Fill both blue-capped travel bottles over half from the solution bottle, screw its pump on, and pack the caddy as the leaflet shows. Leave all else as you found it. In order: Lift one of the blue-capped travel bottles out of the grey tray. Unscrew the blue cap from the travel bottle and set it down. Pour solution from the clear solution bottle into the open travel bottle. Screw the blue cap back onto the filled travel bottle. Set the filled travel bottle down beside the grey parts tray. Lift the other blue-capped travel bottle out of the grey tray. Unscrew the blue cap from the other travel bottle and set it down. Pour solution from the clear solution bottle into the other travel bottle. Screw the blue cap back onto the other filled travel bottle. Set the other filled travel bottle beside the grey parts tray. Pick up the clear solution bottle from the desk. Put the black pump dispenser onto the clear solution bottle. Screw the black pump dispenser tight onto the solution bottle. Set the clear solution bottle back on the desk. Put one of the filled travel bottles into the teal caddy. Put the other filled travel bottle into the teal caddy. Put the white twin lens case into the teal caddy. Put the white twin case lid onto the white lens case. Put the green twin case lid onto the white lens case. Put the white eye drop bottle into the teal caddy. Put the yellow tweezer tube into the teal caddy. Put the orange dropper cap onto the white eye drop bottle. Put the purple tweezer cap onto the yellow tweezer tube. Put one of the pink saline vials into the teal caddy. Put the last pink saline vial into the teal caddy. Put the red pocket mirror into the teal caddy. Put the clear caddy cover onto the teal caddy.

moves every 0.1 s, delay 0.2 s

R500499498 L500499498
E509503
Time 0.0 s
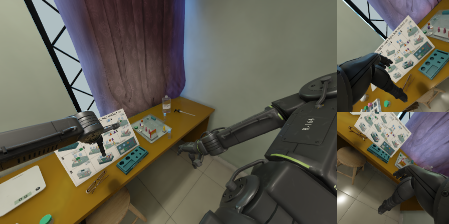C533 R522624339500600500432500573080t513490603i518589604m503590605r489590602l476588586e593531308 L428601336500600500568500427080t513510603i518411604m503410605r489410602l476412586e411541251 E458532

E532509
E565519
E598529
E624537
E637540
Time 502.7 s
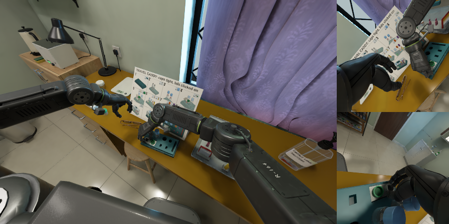C549 R472646327499600497406498465016t512525604i519554605m505554605r492536547l482532545e547584291 L451604336500600499432500427033t512484605i520438605m505438606r492466555l482468550e379554272 E514549

hold
hold
hold
hold
hold
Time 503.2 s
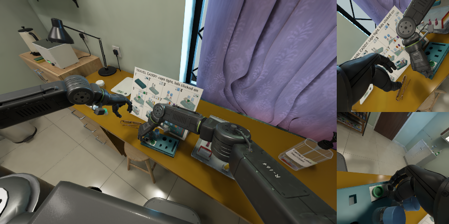C549 R472646327499600497406498465016t512525604i519554605m505554605r492536547l482532545e547584291 L451604336500600499432500427033t512484605i520438605m505438606r492466555l482468550e379554272 E514549

hold
hold
hold
hold
Rt501514496i499495499m500494498 Lt500502500i500498500m501499500
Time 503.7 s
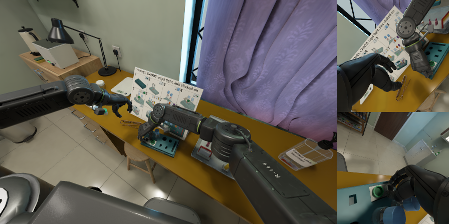C549 R472646327499600497406498465016t512525604i519554605m505554605r492536547l482532545e547584291 L451604336500600499432500427033t512484605i520438605m505438606r492466555l482468550e379554272 E514549

Rt500505498i500498499m500498499 Lt500503500i500496500m501497500
Rt500499500i500501500m500501500
Rt500499500
Rt500499500i500502500m500502500
Rt500498500i500503500m500503500
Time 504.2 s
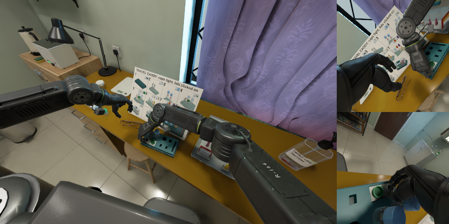C549 R472646327499600497406498465018t512524604i519555604m505554604r492536547l482532545e547584291 L451604336500600499432500427038t512486605i520435605m506435606r492466555l482468550e379554272 E514549

Rt500495500i500505500m500506500
Ri500505501m500506501
Rt500494500i500505501m500505501
Rt500494501i500505501
Rt499494501m500503501
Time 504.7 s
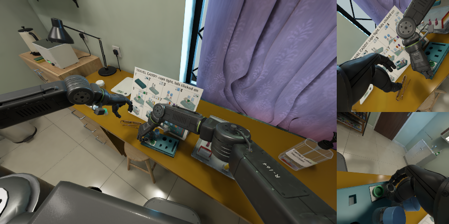C549 R472646327499600497406498465023t512522604i519558604m505559604r492536547l482532545e547584291 L452604336500600499432500427039t512486605i520434605m506435606r492466555l482468550e379554272 E514549

hold
Rt498494501
Rm500501501
Ri500501500
Rt498494501
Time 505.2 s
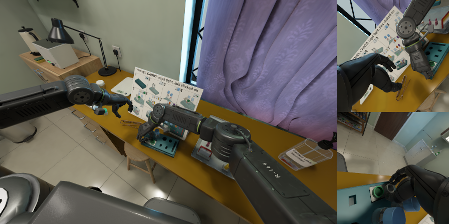C549 R472646327499600497406498465028t513520604i519562605m505561605r492536547l482532545e547584291 L452604337500600499432500427039t512486605i520434605m506435606r492466555l482468550e379555272 E514549

R502500500i500498500
R502488500t497493500i500496500m500501501
R502472500e509483508
R503452498500502500500t499497500m500499500r500500501l500500501e519472511
R507442497500505500500t501502500i500501500l500500503e525467512 L503499498
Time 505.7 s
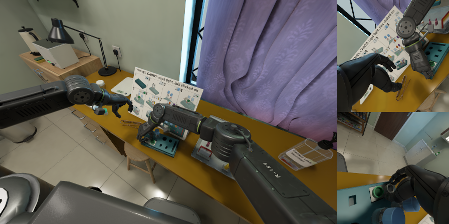C549 R472646327499600497406498465031t512517604i519561605m505561605r492536547l482532545e547584291 L452604337500600499432500427039t512486605i520434605m506435606r492466555l482468550e379554272 E514549

R526448492500513500500t502504500r500498505l500500502 L514500495
R549462488500520500500m501500500r500499503 L528502491500501500500
R567475484500525500500l500500501 L546503487500502500500
R575482482500527500500r500500502e586476478 L560504483500503500500
R576485481499528500500e581474470 L569505480501504500500
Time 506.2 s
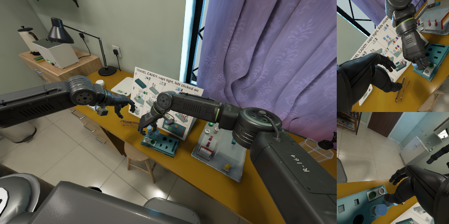C549 R480625325499600499402499478031t512517604i519560605m505561605r492534551l482532548e565571294 L456604335500600499431500427039t512486605i520434605m506435606r492466555l482468550e381555274 E514549

R575486481499529500500i501501500l501501501 L571506479501504500500
R575486481499529500500r500500502 L572506480501504500500
R575486481499528500500 L573505483500504500500e556511558
R576486481499528500500l500500501 L575505491500504499500e563510554
R576486481500528499500r500499501 L575505500500504499500e570507548
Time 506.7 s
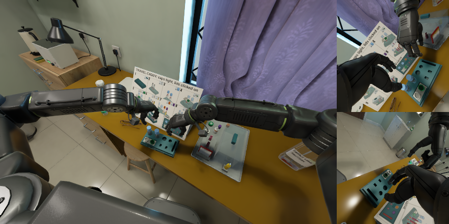C549 R512618318499600500402499521030t512518604i520561605m506561605r492534554l482532549e600560281 L484606328499600500428499431039t512486605i520434605m506435606r492466555l482468550e393559296 E514549

R576487482500529499500 L574505510501504500500
R575487482500528499500 L572504518501504500500
R575487482499528499500 L571504523501503499500
R575486482499528499500 L570504524501503499500
R575486482499529499500 L569505525501504499500
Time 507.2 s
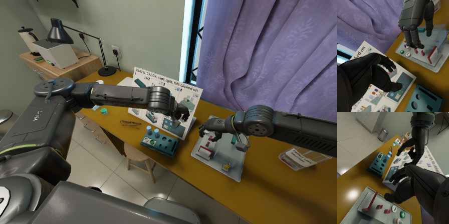C549 R545612311499600501420498560031t512518604i520561605m506561605r492534555l482532550e623555252 L516609329499600499424499436039t512486605i520434605m506435606r492466555l482468550e423563317 E514549

R575487482499529499500 L569506525501504499500e569502506
R573487483499528499500 L563516523501504499500
R569487483499526499500 L555529521501503499500
R558489486500522498500 L537546515501502498500
R545491489500518498500 L518557509
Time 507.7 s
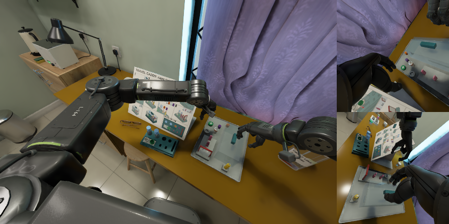C549 R578606303499600501453499588031t512518604i520561605m506561605r492534555l482532550e629554221 L547612340499600499420498440039t512486605i520434605m506435606r492466555l482468550e453565322 E514549

R527495493500511499500 L504555504501501499500
L498545502
L497528501
R500499499 L497513501501500499500
Le500499500
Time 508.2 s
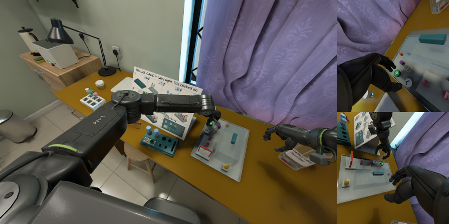C549 R596603299500600501475499597031t512518604i520561605m506561605r492534555l482532550e628555207 L558633344499600499418499442039t512486605i520434605m506435606r492466555l482468550e465576318 E514549

L498500500
hold
hold
hold
hold
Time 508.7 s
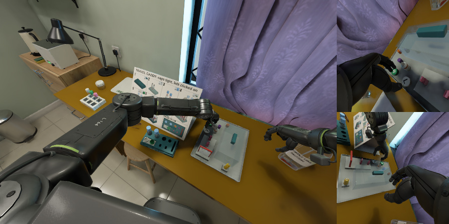C549 R596603299500600501475500597031t512518604i520561605m506561605r492534555l482532550e628555207 L557637344500600500418500442039t512486605i520434605m506435606r492466555l482468550e465578318 E514549

L498499500
R497499500 L497499500
hold
hold
hold
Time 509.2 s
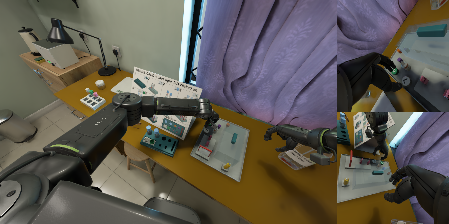C549 R596603299500600501475500597031t512518604i520561605m506561605r492534555l482532550e628555207 L557637345500600500418500442039t512486605i520434605m506435606r492466555l482468550e465578318 E514549

hold
hold
hold
hold
L498509498
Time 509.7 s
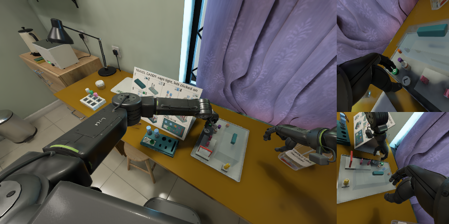C549 R596603299500600501475500597031t512518604i520561605m506561605r492534555l482532550e628555207 L557637345500600500418500442039t512486605i520434605m506435606r492466555l482468550e465578318 E514549

L498520497
L498527497
L499527499
L499526499
L499523499
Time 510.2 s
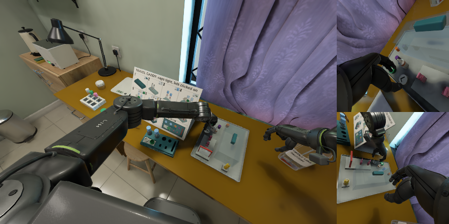C549 R596603299500600500475500597031t512518604i520561605m506561605r492534555l482532550e628555207 L556643344500600500418500442039t512486605i520434605m506435606r492466555l482468550e465581317 E514549

L499515499
L499507499
hold
hold
hold
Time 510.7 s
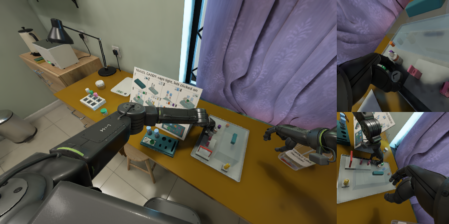C549 R596603299500600501475500597031t512518604i520561605m506561605r492534555l482532550e628555207 L557652344500600500418500442039t512486605i520434605m506435606r492466555l482468550e467586314 E514549

Lt500496500i500502500m500503499
Lt500491500i500508500m500509499
Lt500487500i500512500m500513500
Lt500488500i500512500m500512500
Lt501497499i499499500m499500499
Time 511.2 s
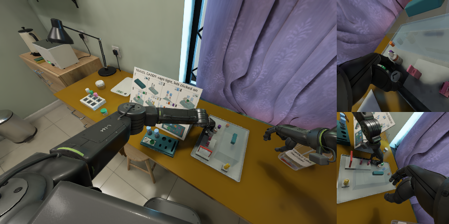C549 R596603299500600500475500597031t512518604i520561605m506561605r492534555l482532550e628555207 L557652344500600500418500442032t512483605i520437605m506438605r492466555l482468550e467586314 E514549

Lt502488496i499501499m499502497r500500499l500499499
Lt502481493i498504498m499506496r500500497l501500498
Lt501482494i499508498m500509497l501500498
Lt500490497i499507498m500507498l501500498
Lr500500498l501500498
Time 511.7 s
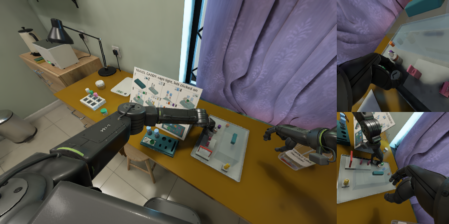C549 R596603299500600500475500597031t512518604i520561605m506561605r492534555l482532550e628555207 L557652344500600500418500442023t513477604i520440606m505441605r492466553l482467548e467586314 E514549

Li499506498r500500498
Li499505499r500500498l500500498
hold
Lr500500498l500500498
hold
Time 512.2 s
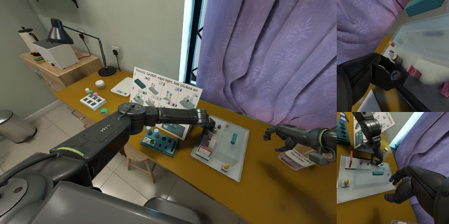C549 R596603299500600500475500597031t512518604i520561605m506561605r492534555l482532550e628555207 L557652344500600500418500442024t512478604i520441605m505442605r492466550l483467545e467586314 E514549

hold
Lt500489497r500499499l500499499
hold
hold
R499500499499501500500 L499485499
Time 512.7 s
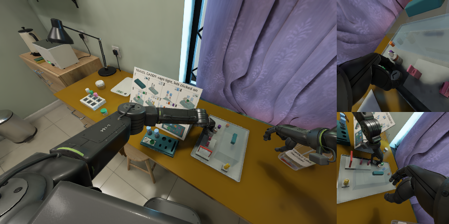C549 R596603299500600501475500597031t512518604i520561605m506561605r492534555l482532550e628555207 L557652344500600500418500442024t512478604i520441605m505442605r492466549l482467544e467586314 E514549

L496471497501503500500r499499499l500499500e491484509
R499500499 L483465487501512500500e474479514
L467470475500522500500t500488497e456479514
L452479463499531500500t500486496i499507498m500508497r500499499e444479512
L444486456499536500500t501484496i499508498m500509497
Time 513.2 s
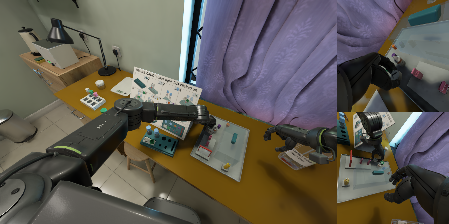C549 R596603299500600500476500597031t512518604i520561605m506561605r492534555l482532550e628555207 L555644343500600501416500446024t512478604i520441605m505442605r491465548l482465543e463581317 E514549

L441491452499538500500t501483495
L441492451499539501500
L440493451499539501500
L440492451499539501500
L439492454498540501500
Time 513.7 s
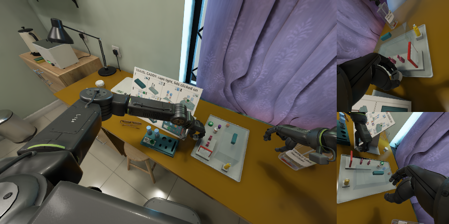C549 R596603299500600500476500597031t512518604i520561605m506561605r492534555l482532550e629555207 L530637323500600502400500501023t511478604i520442605m505442605r491464547l482465543e433572319 E514549

L437491461498541501500
L435490481499542501500
L435489502499542501500
L436488523498542501500
L438488535498540501500e486488494
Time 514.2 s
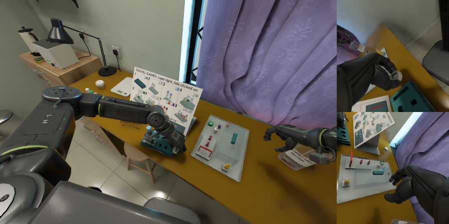C549 R596603299500600500476500597031t512518604i520561605m506561605r492534555l482532550e629555207 L506634307500600502415499552023t511477604i520442605m505442605r491464547l482465543e417568314 E514549

L441487540498538501500e495481500
L445488539499535501500e502472505
L455493532500529501500e507476507
L467497524500521501500e507480506
L481500514500512501500t503484495m500509496e507487505
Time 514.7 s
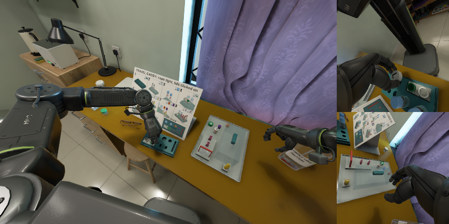C549 R596603299500600500476500597031t512518604i520561605m506561605r492534555l482532550e629555207 L477629322501600501463500593023t511477604i520442605m505442605r491464547l482465543e410560311 E514549

hold
L497500502t502487497i499506499m500508497
Lt501489497i499505499m500506498l500499499
hold
hold
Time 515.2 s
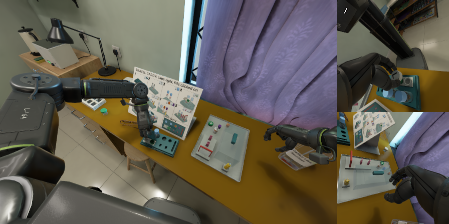C549 R596603299500600500476500597031t512518604i520561605m506561605r492534555l482532550e629555207 L471628327501600501477500597023t512478604i520442605m505442604r491464547l482465543e412556313 E514549

hold
L500500499
hold
hold
L500500499
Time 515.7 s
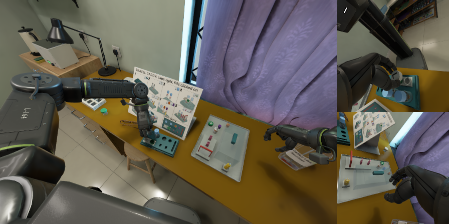C549 R596603299500600500476500597031t512518604i520561605m506561605r492534555l482532550e629555207 L471628327500600501477499597024t512478604i520442605m505442604r491464547l482464542e412556313 E514549

hold
hold
hold
hold
hold
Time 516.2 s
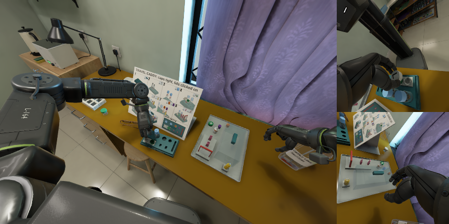C549 R596603299500600500476500597031t512518604i520561605m506561605r492534555l482532550e629555207 L471628327500600501477499597024t512478604i520442605m505442604r491464547l482464542e412556313 E514549

L499501499t500489497i500505499
L499508499500501499500e502501501
L498516499499501498500e504501502
L498522499e509501505
L499525499e510501505
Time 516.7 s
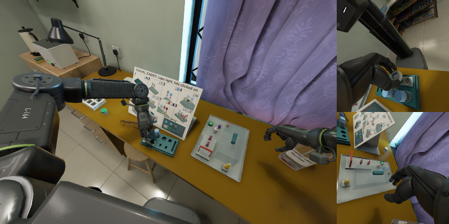C549 R596603299500600500476500597031t512518604i520561605m506561605r492534555l482532550e629555207 L471629327501600501477499597024t512478604i520442605m505442604r491464547l482464542e412556313 E514549

L499525500e509504504
L500523499t501487497i499505499m500507498e509507504
L499515499t501485496i499506498
Lt501487497
Lt501489498i499505499m500506498
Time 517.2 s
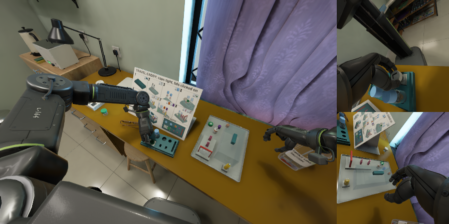C549 R596604299500600500476500597031t512518604i520561605m506561605r492534555l482532550e629555207 L471641327502600499478501597023t512478604i520442605m505442605r491464547l482464542e416559315 E514549

Li499504499
Lt501489497
hold
Ll501501502
hold
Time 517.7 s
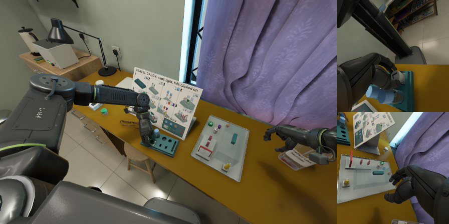C549 R596603299500600500476500597031t512518604i520561605m506561605r492534555l482532550e629555207 L471642327502600500478501598024t511478604i520442605m505442605r491464547l482464542e417559315 E514549

hold
Ll501502501
hold
hold
hold
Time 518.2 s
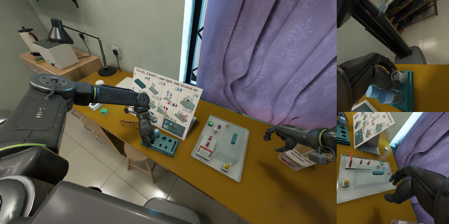C549 R596603299500600500476500597031t512518604i520561605m506561605r492534555l482532550e629555207 L471642327502600500478501597024t511478604i520442605m505442605r492464547l482466544e417559315 E514549

hold
hold
hold
hold
hold
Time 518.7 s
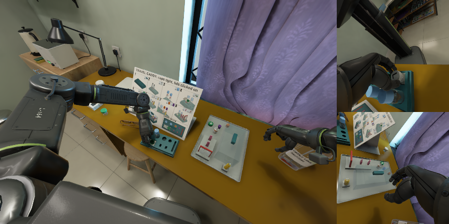C549 R596603299500600500476500597031t512518604i520561605m506561605r492534555l482532550e629555207 L471642327502600500478501597024t511478604i520442605m505442605r492464547l483467544e417559315 E514549

hold
hold
L500500500501499499500
hold
L500500500
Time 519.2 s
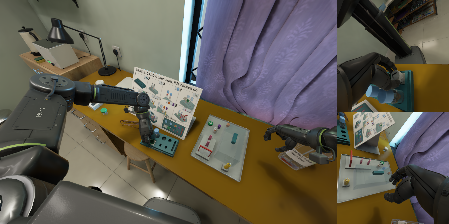C549 R596603299500600500476500597031t512518604i520561605m506561605r492534555l482532550e629555207 L471642327502600500478501597024t511478604i520442605m505442605r492464547l483467544e417559315 E514549

hold
L500502500
L500504499
L500506499
L499507499
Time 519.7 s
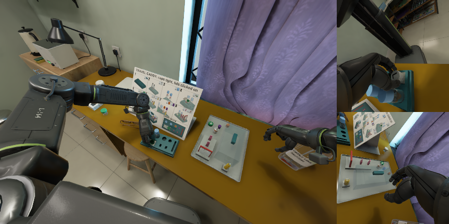C549 R596603299500600500476500597031t512518604i520561605m506561605r492534555l482532550e629555207 L471642328503600501477500597024t511478604i520442605m505442605r492464547l483467544e417559315 E514549

L499506500
hold
hold
L499500499
hold
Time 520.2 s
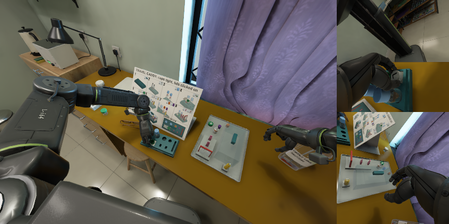C549 R596603299500600500476500597031t512518604i520561605m506561605r492534555l482532550e629555207 L471645328503600501477500597024t511478604i520442605m505442605r492464547l483467544e417561315 E514549

hold
hold
Lt500494499i500502500m500503499
Lt501500500i500501500m500501500
Lt500501500i500499500m500499500
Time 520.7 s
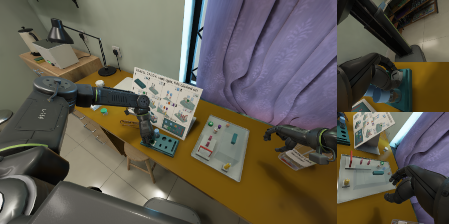C549 R596603299500600500476500597031t512518604i520561605m506561605r492534555l482532550e629555207 L471645328503600501477500597024t511478604i520442605m505442605r492464547l483467544e417561315 E514549

Lt500501500i500498500m500498500
Lt500501500
hold
hold
Lt500502500i500501500r500500502l500500501
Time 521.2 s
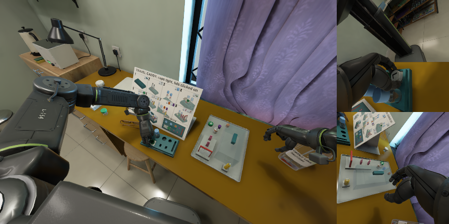C549 R596603299500600500476500597031t512518604i520561605m506561605r492534555l482532550e629555207 L471645328503600501477500597028t512480604i520440605m505439605r492464547l483467544e417561315 E514549

L500496499t501502500i499500500r500501503
L500490499r500502506l500500503
L500488499i500499500l500500503
Lr500500503l500501502
Lr500500502l500500501
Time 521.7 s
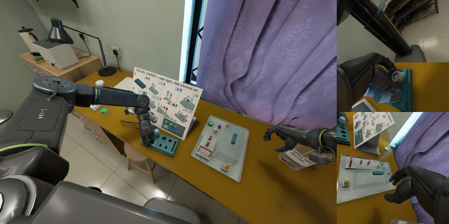C549 R596603299500600500476500597031t512518604i520561605m506561605r492534555l482532550e629555207 L471644328503600501477500597030t512482604i519440605m505439605r492465550l482467546e417560315 E514549

Lr500500502l500500501
hold
Ll501500501
Lt500499500i500501500m500501500r500500501l501500501
Lt500493500i500506500m500507500
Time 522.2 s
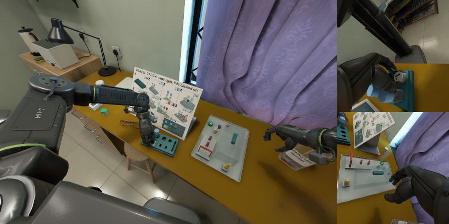C549 R596603299500600500476500597031t512518604i520561605m506561605r492534555l482532550e629555207 L471642328503600501477500597030t512482604i520439605m505439605r492466555l482467549e416559315 E514549

Lt500488500i500511500m500511500
Lt500492500i500507500m500506500
Lt502482494i499508498m499508497r500500498l500499499
Lt500499500i500502500m500503500r500501500l500500501
Lt501492498i499504499m500504499r500500499l500500501
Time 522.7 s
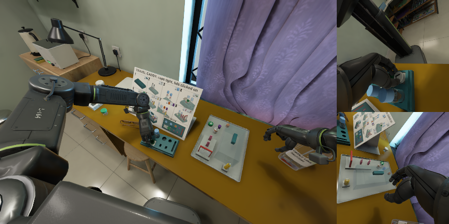C549 R596603299500600500476500597031t512518604i520561605m506561605r492534555l482532550e629555207 L471642328503600501477500597012t513473604i520448605m506448605r492466556l482468550e416559315 E514549

Lt503478488i498513495m499511494r500500498l500500499
Lt499504502i500500501m500499501r500500501l500499500
Lt500498499i500502499m500502500r500500499l500500498
Lt499511504i501497501m501495503r500500501l500500501
Li501498501r500500501
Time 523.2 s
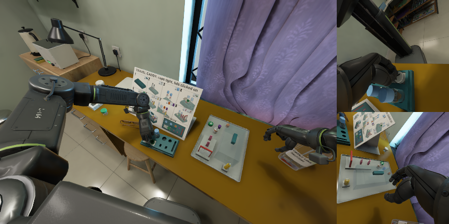C549 R596603299500600500476500597031t512518604i520561605m506561605r492534555l482532550e629555207 L471642328503600501477500597000t513460601i519453604m504456602r492466554l482467549e416559315 E514549

hold
hold
hold
hold
hold
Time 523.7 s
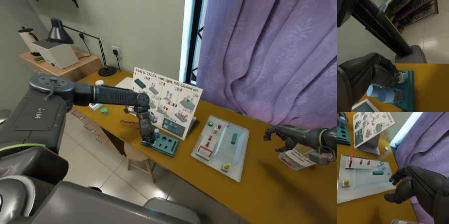C549 R596603299500600500476500597031t512518604i520561605m506561605r492534555l482532550e629555207 L471642328503600501477500597007t512470604i520451605m505451605r492467556l482467550e416559315 E514549

L499501499
L499503498
L499505497
L499506498
L500507498
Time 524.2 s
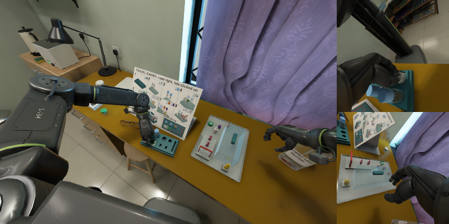C549 R596603299500600500476500597031t512518604i520561605m506561605r492534555l482532550e629555207 L471642327503600501477500597007t512471604i520451605m505451605r492467556l482467550e416560315 E514549

L500508499
L500510499t500499500
L499500500
hold
hold
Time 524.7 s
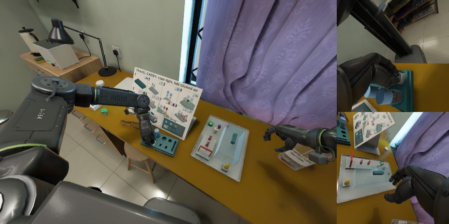C549 R596604300500600500476500597031t512518604i520561605m506561605r492534555l482532550e629555208 L471644328503600501477499597007t513471604i520452605m505451605r492467556l482467550e417561316 E514549

Li499499500
hold
hold
hold
Lt501500500i501501500
